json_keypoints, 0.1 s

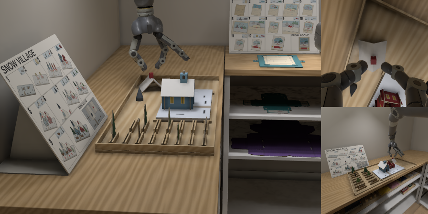R 690 -285 102, -7 -2 -100, -97 -25 7, 27, tips 0 -26 176, 30 125 157, 0 24 178, -30 124 157. Base. Camera 524 1552 531, 7 -95 -31, -100 -7 -2
{"arm": {"points": [698.8, -283.1, 221.4, 712.7, -279.3, 100.0, 667.7, -291.0, 103.5], "thumb": [0.0, -26.3, 176.0], "index": [30.3, 124.5, 157.0], "middle": [0.0, 23.6, 178.0], "ring": [-30.3, 124.5, 156.6]}, "base": [0.0, 0.0, 0.000]}

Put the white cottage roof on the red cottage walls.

{"arm": {"points": [698.2, -281.7, 218.0, 713.0, -278.4, 96.7, 667.8, -290.6, 99.9], "thumb": [0.0, -26.3, 176.1], "index": [30.3, 125.0, 156.8], "middle": [0.0, 24.0, 178.1], "ring": [-30.3, 123.9, 157.4]}}
